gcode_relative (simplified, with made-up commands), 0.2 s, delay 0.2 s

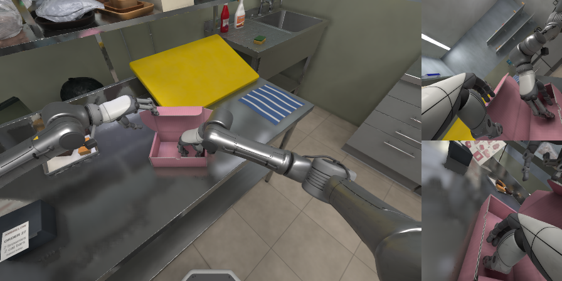R 586 81 869, 6 0 -100, 25 97 2, 30, tips 15 27 134, 26 73 136, 7 73 136, -10 44 71. L 608 224 1044, 43 -38 -82, -44 71 -56, 58, tips 12 -13 134, 26 -89 136, 6 -84 135, -11 -43 71. Base. Head 0 49. Camera 129 1 1479, 66 0 -75, 0 -100 0

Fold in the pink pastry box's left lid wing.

T1 G91 G1 X-0.2 Y0.4 Z0.1 A0.0 B0.0 C0.0 S27.6
T2 G91 G1 X3.2 Y38.3 Z-8.8 A-1.2 B2.3 C3.4 S59.7
